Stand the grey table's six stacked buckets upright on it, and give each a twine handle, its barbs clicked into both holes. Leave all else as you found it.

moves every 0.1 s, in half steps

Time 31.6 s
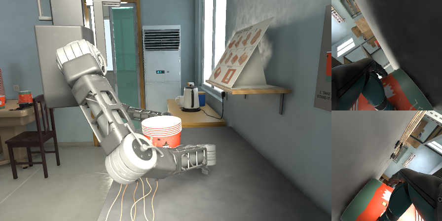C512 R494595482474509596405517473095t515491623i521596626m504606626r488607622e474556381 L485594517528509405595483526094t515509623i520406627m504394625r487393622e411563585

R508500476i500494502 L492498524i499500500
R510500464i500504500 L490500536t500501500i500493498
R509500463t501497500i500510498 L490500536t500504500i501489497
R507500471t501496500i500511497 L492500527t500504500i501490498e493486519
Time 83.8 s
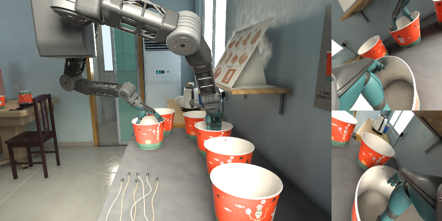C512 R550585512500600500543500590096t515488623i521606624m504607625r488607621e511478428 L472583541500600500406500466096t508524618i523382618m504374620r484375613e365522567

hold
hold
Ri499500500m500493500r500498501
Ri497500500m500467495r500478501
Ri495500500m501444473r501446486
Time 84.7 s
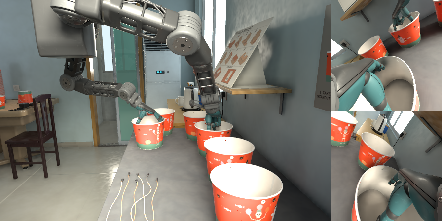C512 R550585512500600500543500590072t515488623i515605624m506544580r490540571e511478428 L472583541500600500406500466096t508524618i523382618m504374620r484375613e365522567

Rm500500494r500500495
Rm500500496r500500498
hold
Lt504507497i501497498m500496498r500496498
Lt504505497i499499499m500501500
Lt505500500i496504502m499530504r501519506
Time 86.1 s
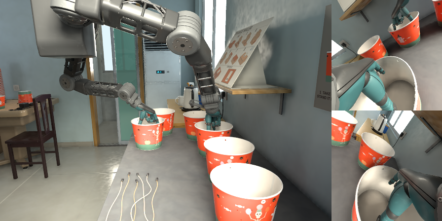C512 R550585512500600500543500590072t515488623i515606624m506543574r490540566e511478428 L472583541500600500406500467072t515512623i515394624m506457576r490459567e364522567

hold
hold
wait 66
R492474498t500509502i500492502e506492477 L493472500t500492502i500504502
R480444499t500516501i500482498e511476456 L480444499t500485502i500512502
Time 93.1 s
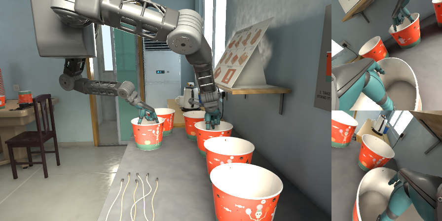C512 R548581512500600500543500590065t515492624i515600625m506543574r490540566e511478426 L471579541500600500406500467067t515509624i515397625m507457574r490460567e364521568

R465428495t500515499i500484497e512466446 L462430494t500486501i500511501
R448430491500498500500t500511495i500487490 L448430491i500509500
R438454487t500510489i501488485 L439452488i500505498
R436480483498500501500t501511484i501489487 L441478484501502502500i500508489e456464510
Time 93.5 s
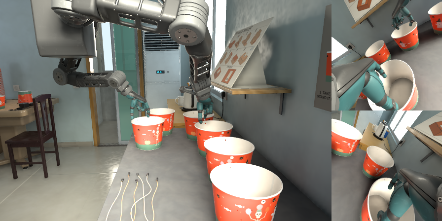C512 R537569510501600500542500591035t515510617i516578612m506543574r490540566e513472414 L459567539500600500406500467047t516495626i515411625m507457574r490460567e355514571

R444500478498504501500t501511487i501491493 L474494484501506502500t499501497i500511483e485486510
R454508471500508500500t501512493i501491499 L514498485500512500500t500495493i501510484
R444520449501518502500t501510498i501495500 L554496480500522500500t500489486i501510492
R426530430499530503500t501509500i501495500e465556423 L577492474500532500500t501490484i502511498
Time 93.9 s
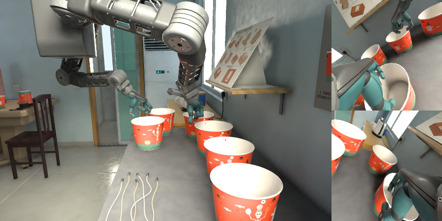C512 R527570504500600500549500587019t517523607i517569608m506543574r490540566e510478402 L462566536500600500403500476034t516490618i516424608m507457574r490460567e357515573

R418538418500540500500t499497499i500498499e453562420 L585488469500536500500t500490488i501511500
R420542417500546500500t499498499i500496498m500500498r500500498e446562428 L585486472500534500500t501491495i501505500
R421546416500550500500t500500499i500498500m501500500r500501500e442558440 L566490477498526501500t501490499i500503500
R423548415500550500500t501503500m500500501r500500501e444552449 L544494487498514501500t500498499i500502499
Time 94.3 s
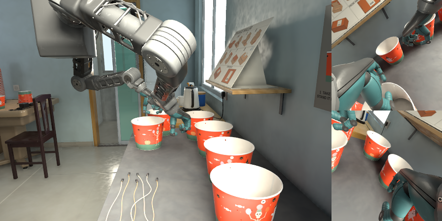C512 R509579485500600500575500566016t516524606i517566607m506543573r490540565e498491387 L480564530500600501400500500017t517477607i517433608m507457574r490460567e377523576

R420550417500550500500t501504500m500500501r500500501e444548456 L520498494499506498500t500500499i501504498m500500498r500500498
R420550417500550500500t500501500i500498500e444546463 L505500497t500498500i500501500m499500500r500500499
R418548418500548500500t500504499i501495498m500500498r500500498e444540468 L500500500500500500500i500499501m500500501
R420546417500546500500t500501500i500499500m500501500r500500499e445534469 Lt501496500r500500501
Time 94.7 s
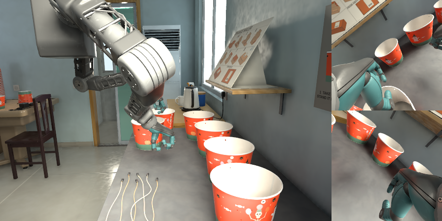C512 R489590465500600500595500530010t517528606i518563607m506543573r490540565e486501378 L482563529500600500400500503013t517474607i518435608m506457574r490460565e379524576

R427548417500538500500i500502501m500500501r500500501e449526472 Lt500499499i500501499m500499500
R435552421498528501500t500500501m500500501r500500501e456518474 Lt501498500i500500499
R456544438498516501500i500501500
R478534460500508500500 Lt500499500
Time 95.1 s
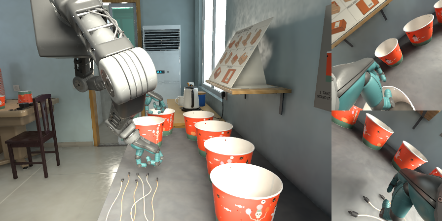C512 R477599450500600500599500512011t517528607i518565608m506543574r490540566e477505372 L482563529500600500400500503012t518472607i518435607m506456574r490459566e380524576

R494520480 Li500500501
hold
hold
hold
R509512506500504500500t500504500i500496500
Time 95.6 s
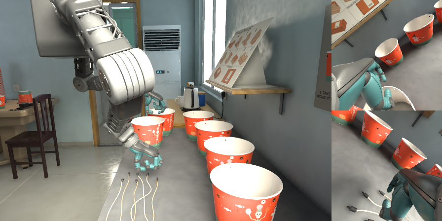C512 R477601448500600500599500512011t517528607i518565608m506543574r490540566e475505371 L482563529500600500400500503012t517472606i518435608m506456574r490459566e379524576

R519528511498508501500t501503499i500498499
R528542510498508501500t500503500i500497500
R533548502500506500500t500501499i500498499
R525540495t500501500i500499500
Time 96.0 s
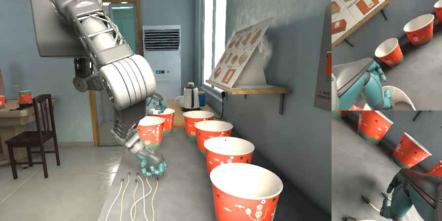C512 R482610450500600500600500506006t517532606i518562607m506543574r490540566e475509376 L482563529500600500400500503012t517472606i518435608m506456574r490459566e379524576

R517526493t500501499i500498499m500500499r500500499e507504510
R511514495t500499500i500501500m500501500r499500500
R508508497t500502499i500498499m500500499r500500499
Rt500500501i499501502m500500501r500500501
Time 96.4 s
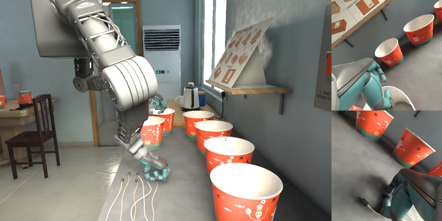C512 R485613449500600500600500506005t517532605i518561606m506544574r490540566e476510377 L482563529500600500400500503012t517472606i518435608m506456574r490459566e380524576

R501504497i500501501
Rt501503500i500498501m500500499r500500499
Rt501505499i501497500m500500497r500500497
Rt500503499i500498500
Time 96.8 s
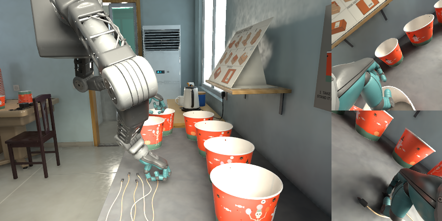C512 R485613449500600500600500506002t518534605i518560606m506543573r490540565e476509377 L482563529500600500400500503012t517472606i518435608m506456574r490459566e379524576

Rm500500497r500500497
Rt500499501m500500497r500500497
Ri500500501r500501498
Rt501507497i501494498
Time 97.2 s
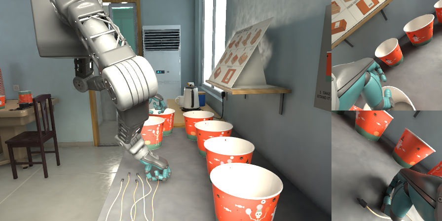C512 R486613449500600500600500506000t518536605i519558606m507543569r490540561e476509377 L482563529500600500400500503012t517472606i518435608m506456574r490459566e380524576

Rt502514493i503487494m500501499r500501499
Rt502518489i503484490m500500497r500501498
Rt502516490i503484491r500501497
Rt502516490i504483490m500500497
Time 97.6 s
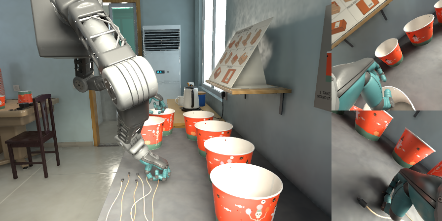C512 R486613449500600500600500506000t518540604i519557606m507543566r490542559e476509377 L482563529500600500400500503012t517472606i518435608m506456574r490459566e380524576

Rt502516491r500501497
Rm500501498
Rt502516490m500501498
R496502498
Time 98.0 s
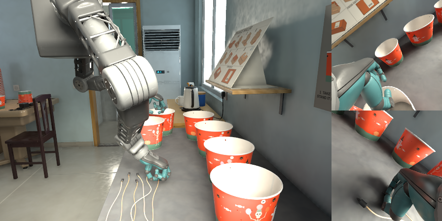C512 R486613449500600500600500506000t518539604i519556606m507544564r490543556e476509377 L482563529500600500400500503012t517472606i518435608m506456574r490459566e379524576

R496498498
R497490499
R498480501
R502472503
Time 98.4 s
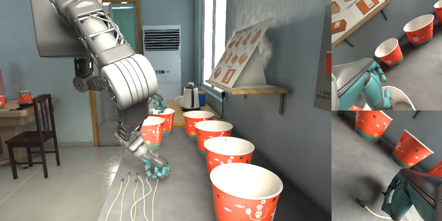C512 R485610449500600500600500506000t518539604i519556607m507545563r490543556e476509376 L482563529500600500400500503012t517472606i518435608m506456574r490459566e379524576

R503462505499496498500
R507442510499492498500
R512420514500486500500e520460477
R520404523500478500500e526448475
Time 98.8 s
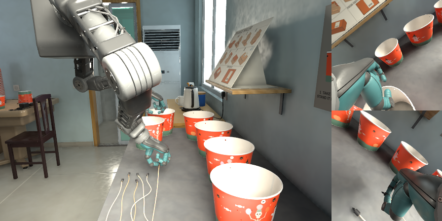C512 R487596451500600499599500514000t518539604i519556607m507545563r490543556e479503372 L482563529500600500400500503012t517472606i518435608m506456574r490459566e379524576

R527396533500468500500i504483488e526444475
R531392542500458500500e528440477
R536392546498452501500e530436480
R536394550498452501500e530438487
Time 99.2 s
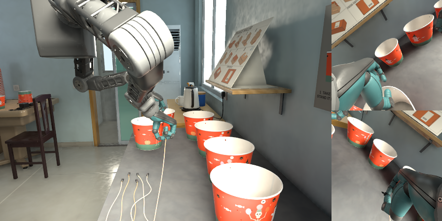C512 R494572460500600499590500544000t518539604i519556607m507545563r490543556e485490367 L482563529500600500400500503012t517472606i518435608m506456574r490459566e379524576

R534400557500454500500e530446499
R526414567500456500500e537460516
R523428576501460502500e545470535 L501502497
R518438587501462502500e551476550 L501508480
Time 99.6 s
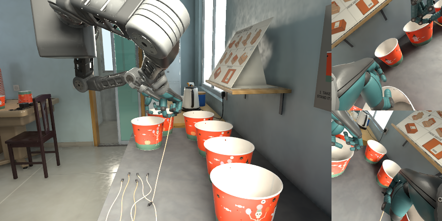C512 R500555476500600499571501570000t518539604i519556607m507545563r490543556e493481370 L482564528500600500400500503012t517472606i518435608m506456574r490459566e380524576

R516444591500464500500e553478561 L502518457500502500500
R515450589500468500500e550480567 L504534427500506500500
R515458586500472500500e544484569 L507546406500508500500
R513466583500478500500e538488571 L510552394500510500500
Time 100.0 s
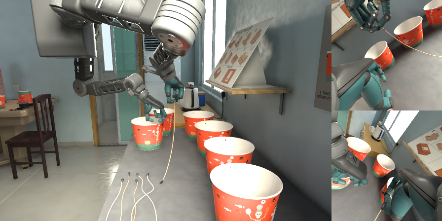C512 R503545495500600499553501585000t518539604i519556607m507545563r490543556e504476385 L484572511500600500400500507012t517472606i518435608m506456574r490459566e383529566

R512476581503484501500e532490572 L512554393500510500500
R513482580503488501500 L510554394500510500500
R513486576500490500500 L509552392497510499500
R512494571500492500500 L511554398497510499500
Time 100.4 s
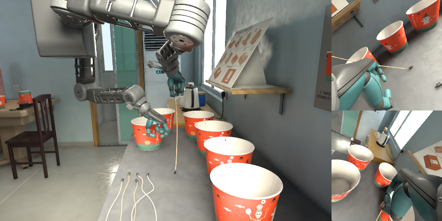C512 R506542510500600499545501589000t518539604i519556607m507545563r490543556e510475401 L486582491500600500401500514012t517472606i518435608m506456574r490459566e389534550

R509502564 L513554412500508500500
R507512553502498499500t502516491i504483487 L516546438
R506520542 L515532465
R505520528e500508529 L507518488
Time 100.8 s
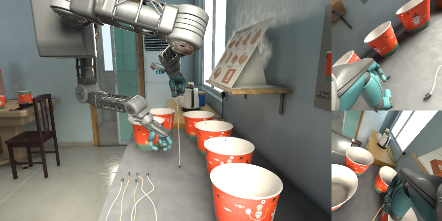C512 R508545523500600499543501590000t518539605i519556607m507545563r490543556e512477412 L489592476500600501401499517012t517472606i518435608m506456574r490459566e395536540

R502514518 L501506497
hold
hold
hold
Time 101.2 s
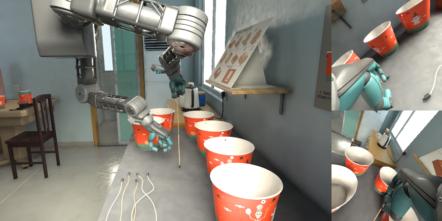C512 R508546524500600499543500590000t518539605i519556607m507545563r490543556e512478414 L489593476500600500401500517012t517472606i518435608m506456574r490459566e396536539

hold
hold
hold
hold
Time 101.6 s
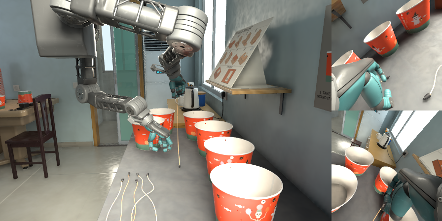C512 R508546524500600499543500590000t518539605i519556607m507545563r490543556e512478414 L489593476500600500401500517012t517472606i518435608m506456574r490459566e396536539

hold
hold
hold
hold
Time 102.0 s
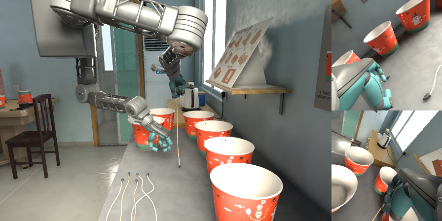C512 R508546524500600499543500590000t518539605i519556607m507545563r490543556e512478414 L489593476500600500401500517012t517472606i518435608m506456574r490459566e396536539

hold
hold
hold
hold
L503500501
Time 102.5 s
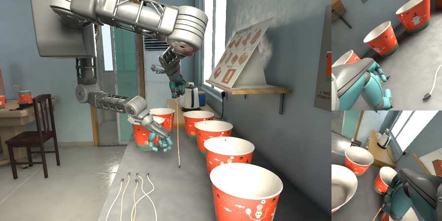C512 R508546524500600499543500590000t518539605i519556607m507545563r490543556e512478414 L489593476500600500401500517012t517472606i518435608m506456574r490459566e396536540

L514506503500496500500
L529514507499492498500
L549526512499488498500
L560536517500486500500
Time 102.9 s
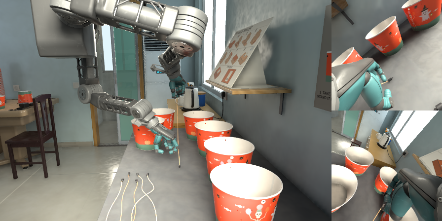C512 R508546524500600499543500590000t518539605i519556607m507545563r490543556e512478414 L497597478500600500401500510012t517472606i518435608m506456574r490459566e399536537

Rt501515492i504482486 L551534514500488500500
L532526512e531498496
L514514507
hold
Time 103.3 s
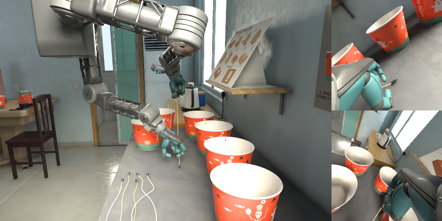C512 R508546525500600500543500590000t518539605i519556607m507545563r490543556e512478414 L503601480500600500400500506012t517472606i518435608m506456574r490459566e406535535

hold
hold
L500500500
Le520500525
